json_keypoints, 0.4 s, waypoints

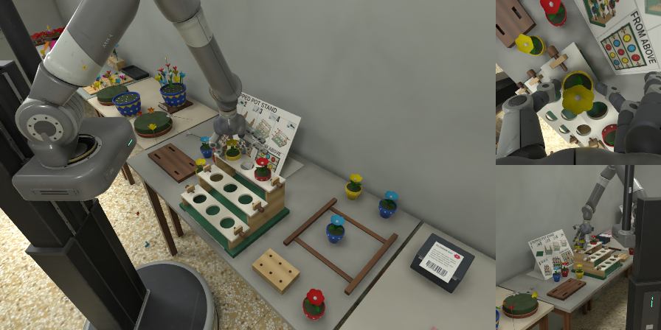R 425 309 197, -2 16 -99, 99 15 0, 62, tips 0 -44 176, 30 117 163, 0 42 178, -30 120 161. Base. Camera 583 -584 856, -9 77 -63, 100 7 -6
{"arm": {"points": [428.4, 289.5, 315.9, 384.8, 302.4, 197.5, 466.1, 314.9, 197.5], "thumb": [0.0, -43.9, 175.6], "index": [30.3, 117.2, 162.9], "middle": [0.0, 41.6, 177.9], "ring": [-30.3, 119.8, 161.3]}, "base": [0.0, 0.0, 0.000]}

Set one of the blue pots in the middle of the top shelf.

{"arm": {"points": [426.7, 294.0, 374.7, 382.3, 304.7, 256.1, 464.6, 319.4, 256.1], "thumb": [0.0, -44.7, 175.6], "index": [30.3, 124.2, 157.1], "middle": [0.0, 42.1, 178.0], "ring": [-30.3, 124.2, 157.2]}}
